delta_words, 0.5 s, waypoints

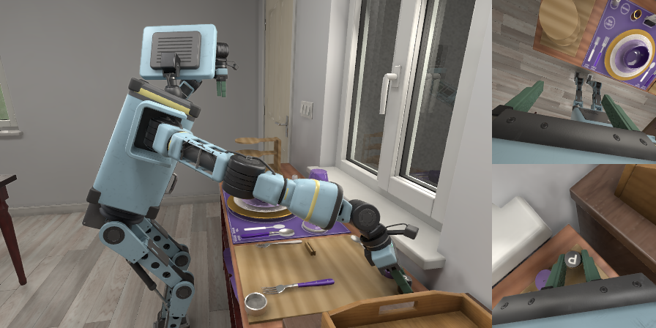R 396 489 570, 54 81 -21, -36 0 -93, 29. L -126 54 1418, 0 100 0, 28 0 -96, 110. Base. Camera 524, 0 29 96, 100 1 0

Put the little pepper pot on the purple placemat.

R left 1 up 49 away 6 tipaway 0 close 10
